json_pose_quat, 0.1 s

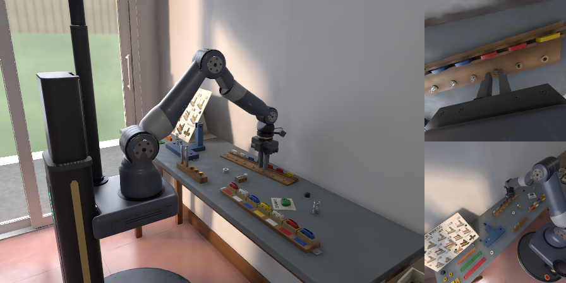R 581 -51 32, -1 0 -100, 13 -99 0, 16. Base. Camera -295 -988 570, 52 79 -32, 84 -54 2
{"arm": {"position": [0.581, -0.051, 0.032], "rotation": [0.001, 0.998, 0.064, -0.003], "gripper": 0.016}, "base": [0.000, 0.000, 0.000]}

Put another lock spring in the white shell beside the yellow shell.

{"arm": {"position": [0.582, -0.051, 0.032], "rotation": [0.001, 0.998, 0.060, -0.003], "gripper": 0.007}}
